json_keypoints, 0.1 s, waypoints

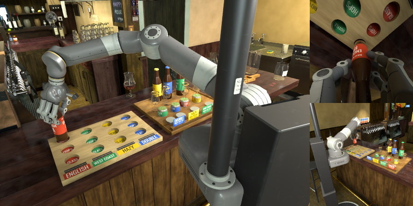R 529 618 158, 11 25 -96, -83 55 5, 50, tips 0 -38 175, 30 22 178, 0 36 178, -30 22 178. Base. Camera -376 403 622, 85 -25 -46, -29 -95 -4
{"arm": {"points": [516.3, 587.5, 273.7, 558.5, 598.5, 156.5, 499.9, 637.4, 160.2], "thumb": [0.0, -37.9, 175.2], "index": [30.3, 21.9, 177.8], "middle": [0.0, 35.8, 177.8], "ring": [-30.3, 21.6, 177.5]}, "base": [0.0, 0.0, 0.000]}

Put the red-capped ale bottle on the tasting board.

{"arm": {"points": [517.0, 587.4, 274.8, 553.0, 602.1, 157.9, 506.8, 633.0, 160.9], "thumb": [0.0, -12.1, 167.6], "index": [30.3, 7.6, 172.9], "middle": [0.0, 19.9, 173.9], "ring": [-30.3, 8.3, 172.8]}}
